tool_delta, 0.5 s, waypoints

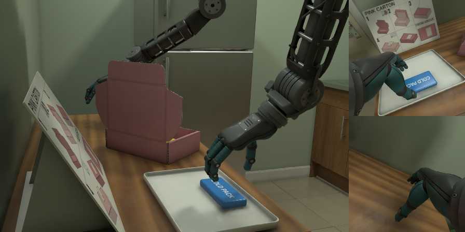R -266 269 1361, -13 97 -22, -96 -18 -20, 96, tips 15 -12 123, 21 106 124, 4 106 125, -13 107 122. L 125 283 738, -9 96 28, 94 0 33, 74, tips 15 -2 124, 21 -91 126, 4 -92 125, -12 -92 121. Base. Camera 365, 0 23 97, 100 -2 0

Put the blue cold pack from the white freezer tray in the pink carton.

R500500500 L501496550500500501498t500497500i500502500m500503500r500504500 B500500500
